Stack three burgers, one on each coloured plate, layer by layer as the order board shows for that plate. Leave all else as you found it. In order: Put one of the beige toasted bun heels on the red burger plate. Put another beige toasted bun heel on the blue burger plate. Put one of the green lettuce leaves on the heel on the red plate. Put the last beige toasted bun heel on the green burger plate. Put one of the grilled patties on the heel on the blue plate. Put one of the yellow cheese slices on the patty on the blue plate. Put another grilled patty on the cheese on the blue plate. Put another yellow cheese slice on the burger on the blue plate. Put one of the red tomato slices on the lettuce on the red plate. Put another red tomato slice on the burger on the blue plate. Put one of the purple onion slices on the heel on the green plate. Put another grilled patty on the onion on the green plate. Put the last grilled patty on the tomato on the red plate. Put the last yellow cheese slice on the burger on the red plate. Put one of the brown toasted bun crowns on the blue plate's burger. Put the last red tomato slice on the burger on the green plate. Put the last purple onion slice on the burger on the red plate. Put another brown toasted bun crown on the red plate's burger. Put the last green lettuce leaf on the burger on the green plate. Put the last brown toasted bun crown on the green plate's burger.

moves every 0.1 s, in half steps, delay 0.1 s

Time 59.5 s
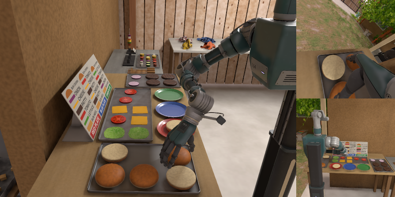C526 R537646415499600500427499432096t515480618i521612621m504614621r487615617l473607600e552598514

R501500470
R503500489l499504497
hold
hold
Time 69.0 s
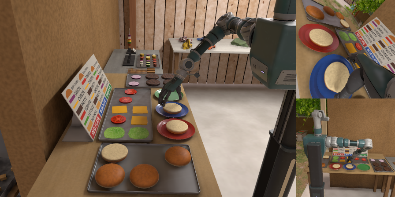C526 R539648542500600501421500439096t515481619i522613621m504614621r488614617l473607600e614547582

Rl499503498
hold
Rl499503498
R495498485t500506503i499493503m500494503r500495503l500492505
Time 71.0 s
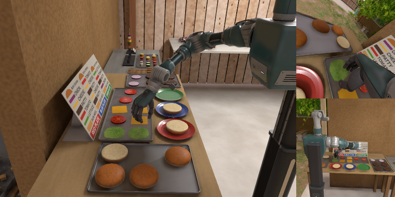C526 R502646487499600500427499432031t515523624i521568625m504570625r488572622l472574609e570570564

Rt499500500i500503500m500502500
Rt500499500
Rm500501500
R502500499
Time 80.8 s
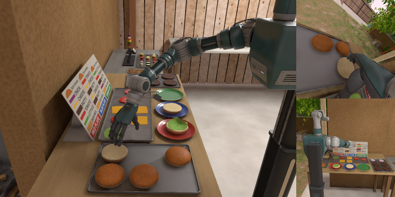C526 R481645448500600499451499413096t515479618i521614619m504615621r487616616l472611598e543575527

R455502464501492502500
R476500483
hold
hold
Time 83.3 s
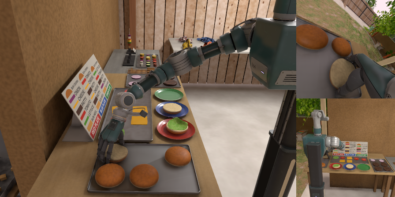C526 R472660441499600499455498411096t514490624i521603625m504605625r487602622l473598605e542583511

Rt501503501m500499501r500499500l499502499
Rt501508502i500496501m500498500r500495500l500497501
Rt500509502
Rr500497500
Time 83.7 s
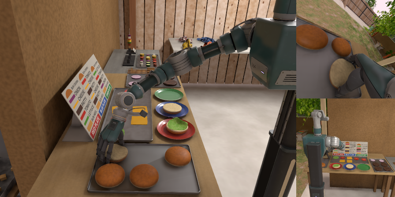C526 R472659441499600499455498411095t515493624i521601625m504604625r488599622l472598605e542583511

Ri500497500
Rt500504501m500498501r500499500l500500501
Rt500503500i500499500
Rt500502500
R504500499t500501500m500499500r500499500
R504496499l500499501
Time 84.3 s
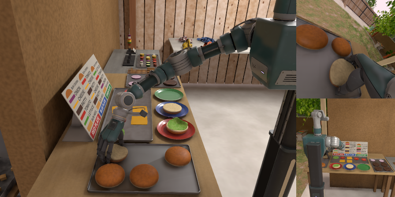C526 R472659441499600499455498411091t515495624i521599625m504603625r488597622l472597606e542583511

R504480499r500499500
R504458501
R507432510t501500500
R514420525e497454558
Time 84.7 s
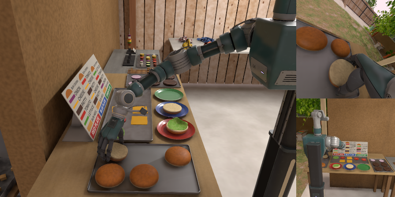C526 R473652442499600499455499411091t515495625i521599625m504602625r488596621l473595607e541579516

R528436554500504500500
R540464580500508500500t500501500r500499500
R547488596499514498500
R550496597499518498500
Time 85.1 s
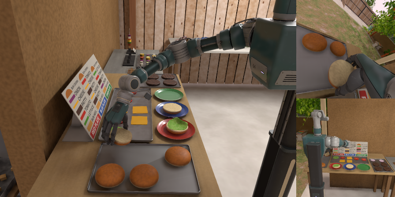C526 R478643455498600499451498413091t515494624i521599625m504602625r488596621l473595607e546573536

R549502596502522499500m500499500e551482587
R547502594502524499500e555480581
R547502596500526500500e563484579
R550504597499528498500r500499500e567488573
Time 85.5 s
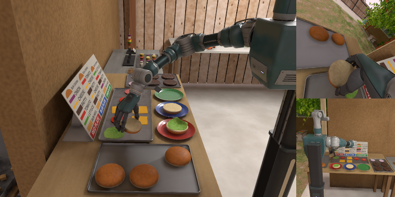C526 R489643478499600499436499423091t515494624i521599625m504602625r488596621l473595607e558569554

R550502597499530498500e569486566
R547502596502530499500
R547502596502530499500
R547502596500532500500
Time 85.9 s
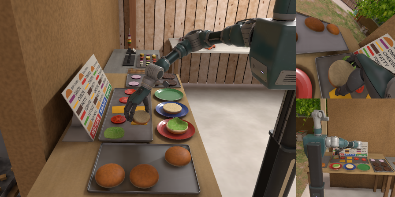C526 R499644499499600500421499439091t515494624i521599626m504602625r488595621l473595607e573566567

R548502598500532500500
R550502597501532497500
R547502596501532497500
R547504596500532500500
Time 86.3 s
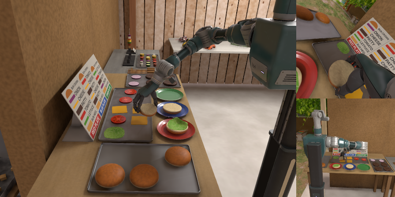C526 R507644518500600500410500457091t515494624i521599626m504602625r488595621l473595607e589562576

R547502596500532500500
R549502596502532499500
R547502596502530499500
R547502596500528500500
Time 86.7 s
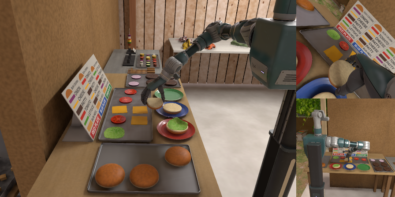C526 R516645538500600500402500479091t515494624i521599626m504602625r488595621l473595607e603555581

R548502598500528500500
R550502597502526499500
R549502596501524497500
R549504596499520498500
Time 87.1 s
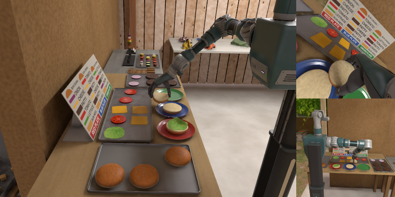C526 R526645559500600501400500498091t515494624i521599626m504602625r488595621l473595607e613547582

R547506596500516500500
R547508594502510499500
R540510580502506499500
R533512563500502500500
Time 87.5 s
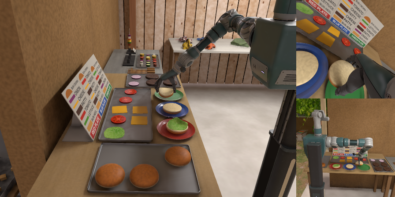C526 R535647580501600501400501508091t515494624i521599626m504602625r488595621l473595607e618541582

R528514550
R522520535
R513524521
R506516506
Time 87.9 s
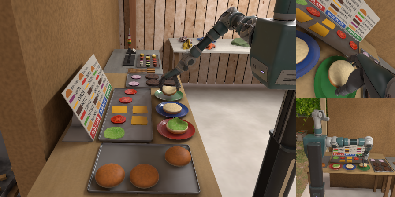C526 R539651590501600500400501509091t515494624i521599626m504602625r488595621l473595607e617541582

hold
R503500491500500500500
hold
hold
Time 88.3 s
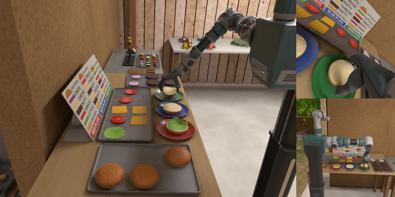C526 R540652591501600501400500509091t515494624i521599626m504602625r488595621l473595607e616541582

hold
R502502493
R502510493
R503520495
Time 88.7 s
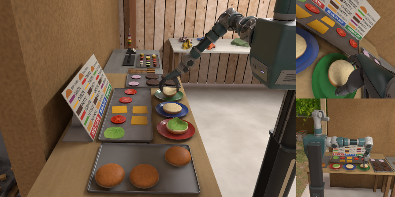C526 R539653592501600501400500509091t515494624i521599626m504602625r488595621l473595607e616542582

R503524495
R501520496
R501510491
hold
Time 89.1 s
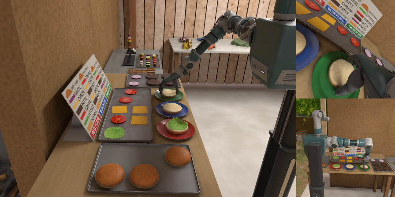C526 R539657592501600500400501509091t515494624i521599626m504602625r488595621l473595607e614545582

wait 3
Rt499500500i500501500m500501500r500501500l500503499
R503496491t500494498i500506497m500506498r500509499l499509496
R503488489500502500500t500488496i500511496m500510497r500516497l500511494
R503482489500504500500t500488495i500512495m500510496r500516496l500512492
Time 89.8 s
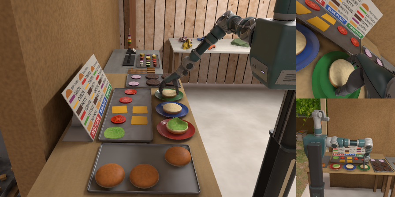C526 R539656592501600500400501509096t515488622i521605623m504607624r488604620l472602604e615544582

R506478486500510500500r500510497
R508478479503516501500
R510476472503520503500t501499500m500501500l499505497
R510470465503526503500t500499500l499503498
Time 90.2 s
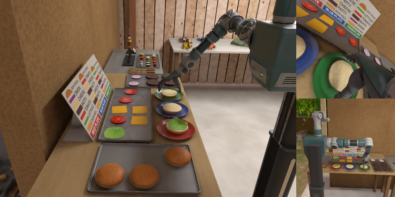C526 R541652589501600500402501518096t515481619i521613620m504613621r488614617l473608600e620543582

R513472456501532504500l499503498
R518478450501536502500
R515480449501538502500e509496501
R514484458500538500500
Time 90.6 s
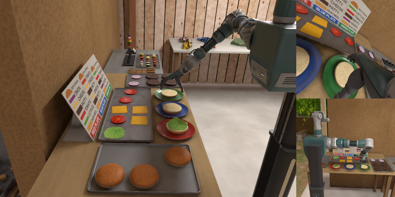C526 R543648581500600501408499538096t515480619i521613620m504614621r488614617l472611597e626543582

R508488466500534500500
R507496477500526500500
R505496488500514500500
hold
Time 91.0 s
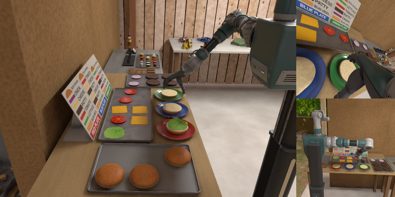C526 R545646575499600501419499558096t515480619i521613620m504614621r488614617l472611597e624543582

hold
hold
B500498500
B500493500
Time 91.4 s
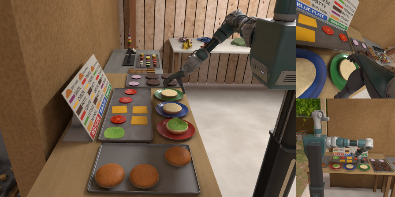C526 R545646575500600501419499558096t515480619i521613620m504614621r488614617l472611597e624543582

B500486500
B500478500
B500472500
R502500499 B500467500
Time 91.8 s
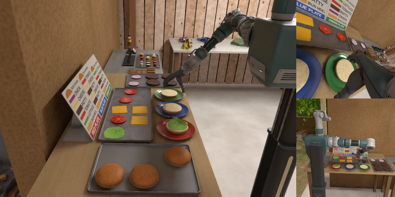C526 R545646583500600501419499558096t515480619i521613620m504614621r488614617l472611597e624543590

B500463501
B500459501
B500456501
B500454500
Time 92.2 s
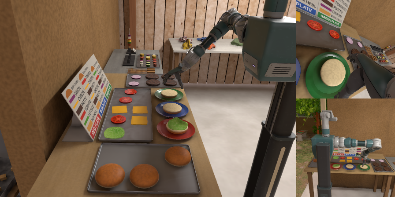C526 R545646599500600501418499558096t515480619i521613620m504614621r488614617l472611597e624543607

B500453500
B500453500
B500455501
B500457501
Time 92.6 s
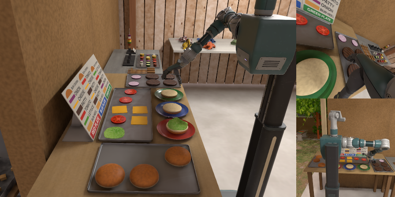C526 R544646619500600501418499558096t515480619i521613620m504614621r488614617l472611597e623543626

B500461500
B500465500
B500470500
B500475501
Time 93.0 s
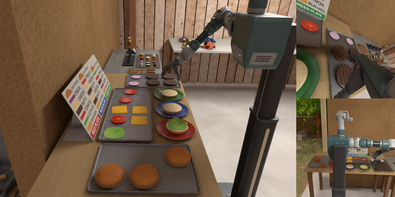C526 R544646634500600501418499558096t515480619i521613620m504614621r488614617l472611597e623543642

B500481500
B500488500
B500495500
hold
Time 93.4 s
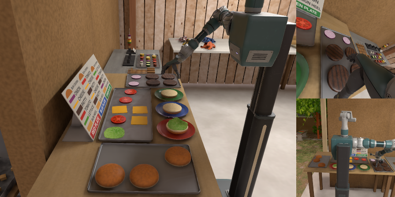C526 R544646640500600501418499558096t515480619i521613620m504614621r488614617l472611597e623543647

hold
hold
hold
hold
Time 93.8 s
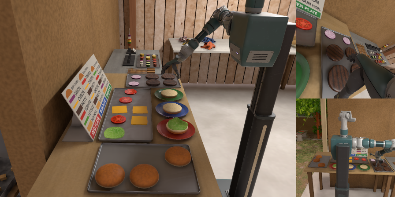C526 R544645639500600501418499558096t515480619i521613620m504614621r488614617l472611597e623543647

hold
hold
hold
R504518505
R504540513
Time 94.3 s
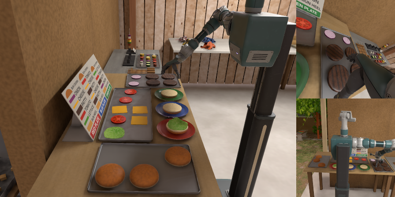C526 R544646640500600501418499558096t515480619i521613620m504614621r488614617l472611597e622543647

R504556513501500502500
R502558508
R503550501
R502534499500500500500
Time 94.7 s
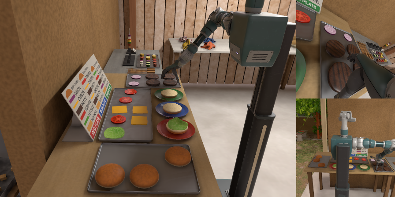C526 R544657642499600501418499558096t515480619i521613620m504614621r488614617l472611597e615547648

R501516497
hold
hold
hold
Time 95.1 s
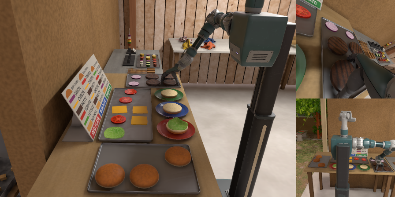C526 R544661642499600501418499558096t515480619i521613620m504614621r488614617l472611597e613548647

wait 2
Rt500507504i500495503m500495503r500495503l500491506
R501498497t500512505i500490505m500489504r500489504l500487508
Rt500514505i500488505m500487504r500488503l501488507
Rt500514503i500488502m500487502r500490502
Ri500492501m500489501r500494501l500499501
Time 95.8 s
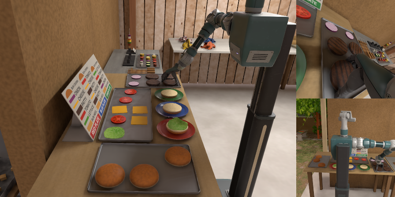C526 R544660642499600501418498558096t514487623i521603625m504607624r488603621l472599605e614548647

Rt501504501i500497501m500491501r500495500l500499500
Rt501497499i499497501m500497501
R504504499t501502501i499492502m500497502r500495500l500498501
Rt501508502i499490501m500496501
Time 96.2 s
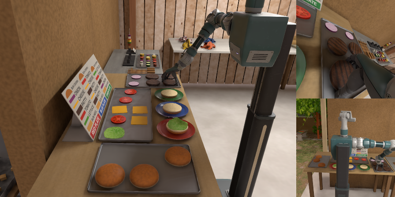C526 R544660642498600502418498558096t515486622i521601625m504602624r488597621l473594607e614548647

R503502497t500512503i500490501m500495501
hold
R503502497t500516505i500487501m500490501r500495500l500497501
Rr500493500l500495502
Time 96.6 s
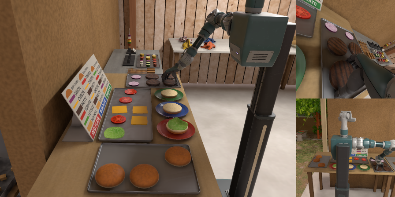C526 R544660643498600502418498558096t515487623i521597625m504601625r487594622l472593608e614548647

hold
hold
R505502496
R505496496
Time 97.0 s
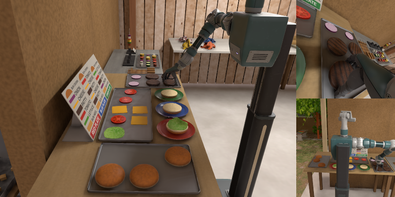C526 R544659643498600502418498558093t515488623i521595625m504597625r487592621l472590609e614548647

R505478494
R502458487
R498444461
R497444430
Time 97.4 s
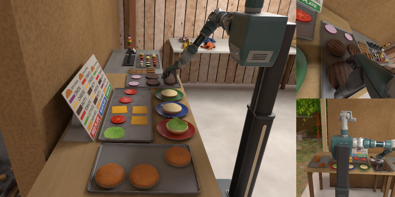C526 R544653639499600501418499558092t516488623i521595625m504596625r487591622l472589609e618545647

R495460405500498500500
R495482392500496500500
R493494387
R493496385500496500500
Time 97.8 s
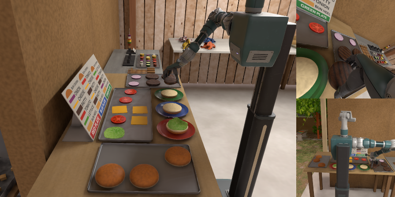C526 R543647618499600501417498556092t516488623i521594625m504595625r487591622l472589609e613548647

R493496385499496498500
R495496384497494499500e422538487
R495494386e414536481
R495492386500494500500
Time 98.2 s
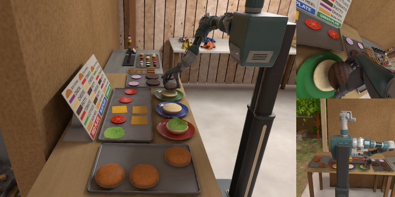C526 R542647595499600500415499553091t516488623i521594625m504595625r487591622l472589609e596556645

R497494384
R495496384500496500500
R495496386498496501500e406552442
R495494386499494498500e407548431
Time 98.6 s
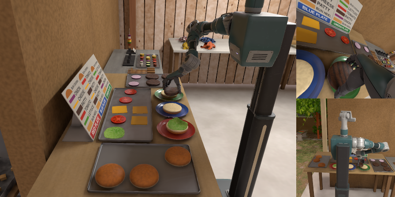C526 R541646571499600500414499551091t516488623i521594625m504595625r487591622l472589609e575568634

R495494386e410548422
R495498386500496500500e418550415
R496510394e435552414
R499524410e452548423
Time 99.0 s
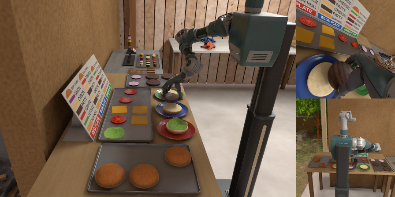C526 R540646548500600500412499548091t516488623i521594625m504595625r487590622l472589609e558578616

R501534443e475534449
R500536475
R503524495
hold
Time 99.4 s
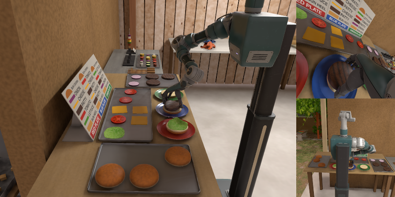C526 R540653541500600501412499548091t516488623i521594625m504595625r487591622l472589609e555584608

R501500497
hold
Rr500498500l500501500
Rt499509502i500497500m500502499r500504500l500506498
R502494499t499500499i500509498m500511498r500514499l500511495
